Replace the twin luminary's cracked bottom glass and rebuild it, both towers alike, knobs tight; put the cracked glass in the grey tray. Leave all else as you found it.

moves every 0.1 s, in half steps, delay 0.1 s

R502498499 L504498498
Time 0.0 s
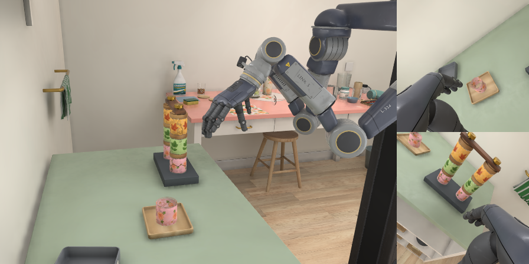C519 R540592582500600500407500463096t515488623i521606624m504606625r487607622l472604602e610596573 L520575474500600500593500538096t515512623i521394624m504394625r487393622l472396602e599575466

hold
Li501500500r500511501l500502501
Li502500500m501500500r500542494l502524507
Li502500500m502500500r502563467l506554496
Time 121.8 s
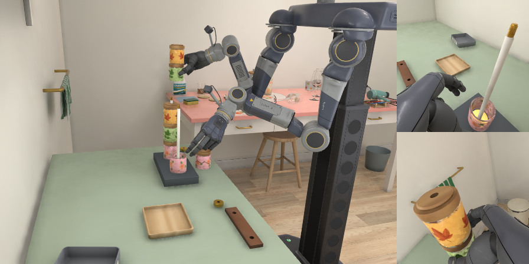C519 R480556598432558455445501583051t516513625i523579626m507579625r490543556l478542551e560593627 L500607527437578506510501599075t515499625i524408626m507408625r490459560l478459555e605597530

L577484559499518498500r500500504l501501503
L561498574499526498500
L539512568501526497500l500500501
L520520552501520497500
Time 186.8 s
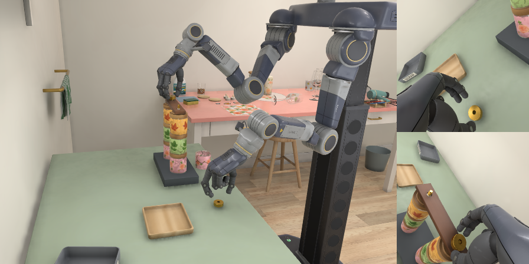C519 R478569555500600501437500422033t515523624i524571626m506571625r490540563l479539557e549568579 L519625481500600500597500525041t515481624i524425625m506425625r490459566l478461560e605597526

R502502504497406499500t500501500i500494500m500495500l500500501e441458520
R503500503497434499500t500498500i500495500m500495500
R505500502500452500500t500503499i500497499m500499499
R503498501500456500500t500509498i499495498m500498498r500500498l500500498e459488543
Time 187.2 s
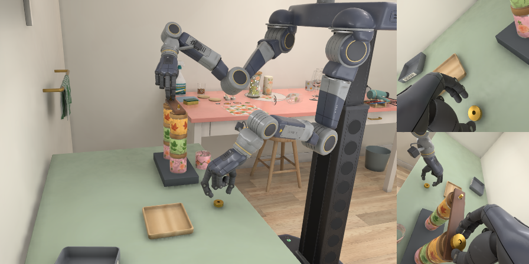C519 R477570555500600499501499400026t515525624i524565626m506565625r490540566l479539560e537560583 L518625481500600500597500525041t515481624i524425625m506425625r490459566l478461560e605597526

R503500503500458500500t501514497i499494498m500496498r500500497l501500497e448498574
R502502506501494497500t500513497i499496499m500497499r500500497e474514557
R502502504499554498500m500496499r500500497l501501497e516542524
R503502501500594500500i499494498m500495498r500500497
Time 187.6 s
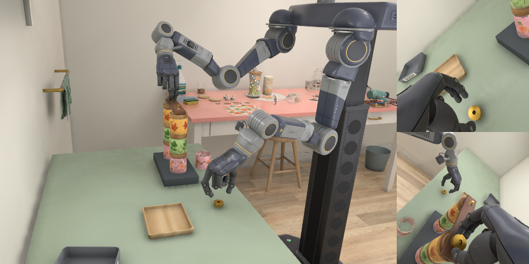C519 R478570556500600500523500403022t516528624i524564625m506565624r490540563l479539557e530560594 L518625481500600500597500525041t515481624i524425625m506425625r490459566l478461560e605597526

R503502501500608500500m500494498r500500497l500500498
R501502502500612500500r500500497l500500498
R501502502500612500500
R502502504500610500500i500496499r500501497l500501498e553524467
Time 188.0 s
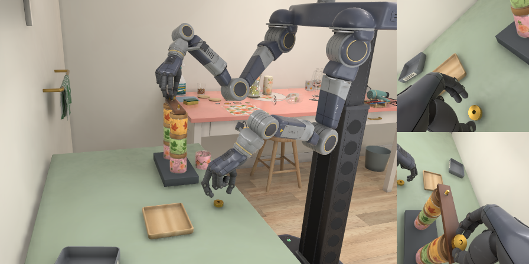C519 R478570555500600500450500413022t515528624i523563625m506565624r490540560l479540554e541572593 L519625481500600500597500525041t515481624i524425625m506425625r490459566l478461560e605597526

R502500504500610500500
R502502504500610500500
R502502504500610500500r499501499l500501499
R503500503502610499500
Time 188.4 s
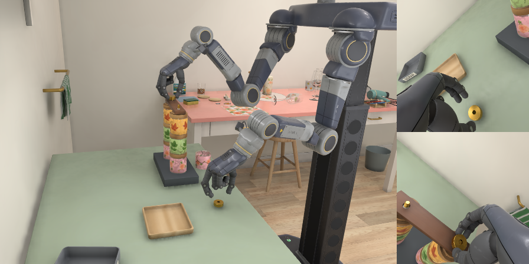C519 R477570555500600499403500477022t515528624i524563625m507565624r490541557l479541552e550575586 L519625481500600500597500525041t515481624i524425625m506425625r490459566l478461560e605597526

R503500503502610499500
R503500503502610499500t502511498r500501499
R502500506501612502500e498426438
R504500505501588502500t501505499i499498499m500497499e508428440
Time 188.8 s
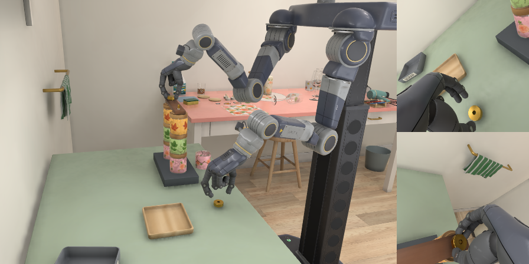C519 R477570555500600500417501556022t515528624i524564625m507565624r490542556l478542551e550567577 L518625481500600500597500525041t515481624i524425625m506425625r490459566l478461560e605597526

R505500502500548500500t499501499i500501500m500501500r500499500
R503500501500494500500t499499500i500501500m500502500e520492481
R503498503500436500500t499497500i500502500m500502500e548530491
R503496503500400500500t499496500i500504500m500504500
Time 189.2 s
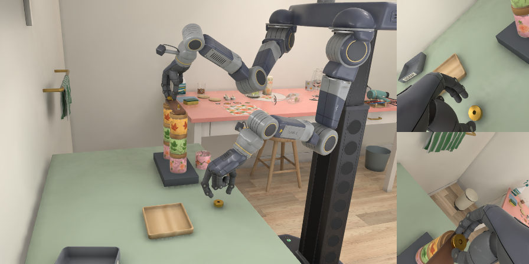C519 R477570555500600500443500582024t515527624i524565625m507566625r490541556l478542551e553557568 L518625481500600500597499525041t515481624i524425625m506425625r490459566l478461560e605597526

R503494503500390500500
R502496504500390500500t500499500m500501500
R500498504500390500500
R500498504499390503500i500502500m500501500r500499504l500499503
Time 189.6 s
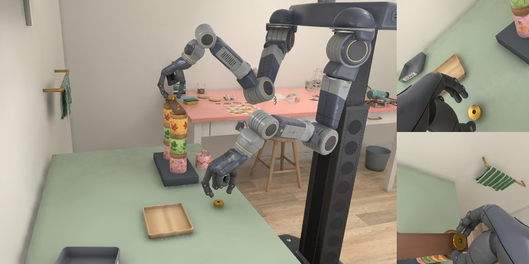C519 R478569555501600500401501517032t515523624i524569625m507570625r490541556l478542551e559568572 L519625481500600500597500525041t515481624i524425625m506425625r490459566l478461560e605597526

R501498502499390503500t500499500r500499503e468500518
R503498503500390500500r500499507l501497504
R503498501500390500500l501499504
R501500502500390500500i499501500l501499504
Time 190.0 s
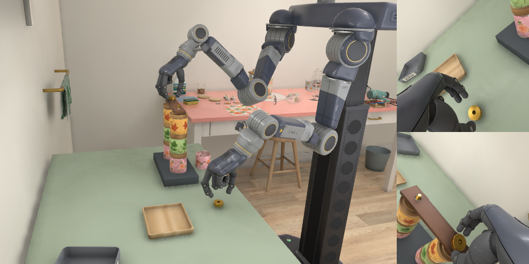C519 R478569556500600500421500438033t515523624i524571625m507571625r490540561l478540555e553569577 L519625481500600500597500525041t515481624i524425625m506425625r490459566l478461560e605597526

R502502504499390498500r500500502
R502502504499404498500t500504500i500496500m500493500r500500502l500500502
R502500504499428498500i500490500m500491500
R503500503499446498500t500504500i500496500m500496500
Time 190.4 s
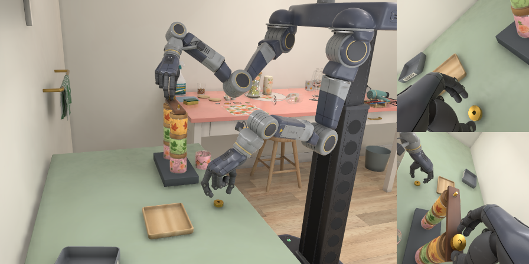C519 R477570556500600500489500401032t515523624i524571625m507569625r490540565l479539559e539562583 L518625481500600500597500525041t515481624i524425625m506425625r490459566l478461560e605597526

R504500500500454500500t500504500i500495500m500501500e459486543
R504500500500456500500t500502500i500499500m500499500e453496569
R502502504500470500500t501507498i499497499m499496499r500501498l500500499
R502502504t501512497i499495498m499494498r500500497l501500497e487496521
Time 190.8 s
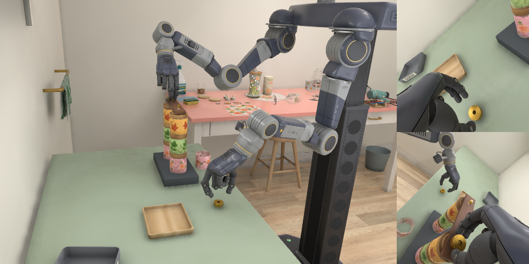C519 R478570555500600500527500404025t515525625i524565626m507566625r490540566l479539559e530558592 L519625481500600500597500525041t515481624i524425625m506425625r490459566l478461560e605597526

Ri499493498m500493498r500500497
Ri499492498r500500497l501501497
R501500502499504498500t500509498i499494499m500495499r500500497
R502500504500536500500t500510498r500500497l500500498
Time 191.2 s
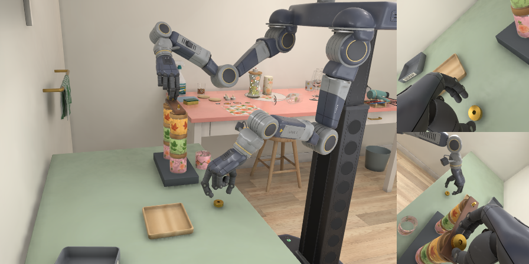C519 R478570556500600500532500405023t515527624i524564625m506564625r490540562l479539556e528558595 L518625481500600500597500525041t515481624i524425625m506425625r490459566l478461560e605597526

R503500503500580500500t500511497i499493498m500494498r500500497l500500498
R503500501500604500500l500500498
R503500501500608500500t502510498r500501497l500501498
R502500504500608500500l500501498e558544478
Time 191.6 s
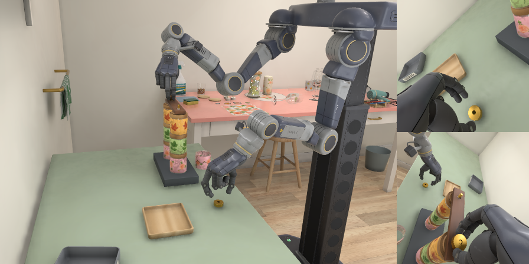C519 R478570556500600500482500402022t513527624i524564625m507564625r490540559l479540553e536567593 L519625481500600500597500525041t515481624i524425625m506425625r490459566l478461560e605597526

R502500504500608500500
R503500503500608500500t503511497r499501499l500501499
R503500503500608500500
R503500503502608499500
